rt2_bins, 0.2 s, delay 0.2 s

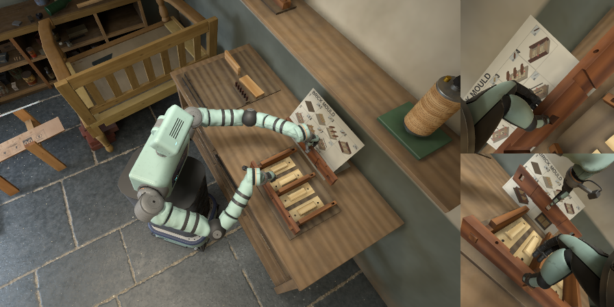R 530 95 142, 0 0 -100, 72 69 0, 34, tips 12 16 104, 18 63 105, 3 63 105. L 702 344 170, 0 0 -100, -72 -70 0, 15, tips 13 -24 104, 18 -52 105, 3 -52 105. Base. Camera 519 -485 1388, -15 47 -87, 96 29 0

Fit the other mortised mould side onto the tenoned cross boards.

0 128 128 128 128 128 128 147 128 128 128 128 128 128 128 128 128 128 128 128 128 128 128 255 128 128 128 128 128 128 128 128 128 149 108 128
